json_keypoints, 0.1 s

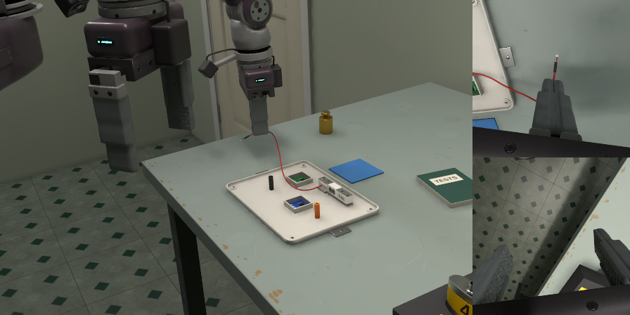R 412 36 265, 0 0 -100, 0 100 0, 94. L 299 523 66, 1 1 -100, -57 82 0, 0. Camera 739 -406 486, -43 80 -42, 90 43 -9
{"right": {"points": [412.8, 36.4, 385.1, 412.5, -20.9, 265.2, 412.4, 93.1, 264.9]}, "left": {"points": [297.3, 521.4, 186.3, 292.9, 530.7, 66.3, 304.3, 514.3, 66.3]}}

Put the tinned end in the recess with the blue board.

{"right": {"points": [412.5, 36.0, 385.1, 412.4, -21.2, 265.2, 412.3, 92.8, 265.1]}, "left": {"points": [305.9, 507.8, 234.1, 300.0, 515.5, 114.1, 313.1, 500.3, 114.1]}}
